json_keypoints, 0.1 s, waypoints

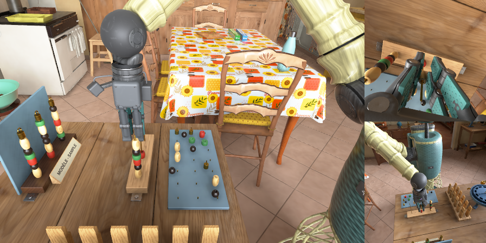R 678 -207 95, 0 -1 -100, -6 -100 1, 15. Camera 613 266 427, -10 -84 -54, -100 9 4
{"arm": {"points": [677.9, -206.5, 215.2, 678.6, -189.7, 95.1, 676.5, -224.7, 95.3]}}

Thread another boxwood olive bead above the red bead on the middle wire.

{"arm": {"points": [676.9, -206.7, 179.7, 678.3, -183.4, 59.5, 675.4, -231.5, 59.8]}}
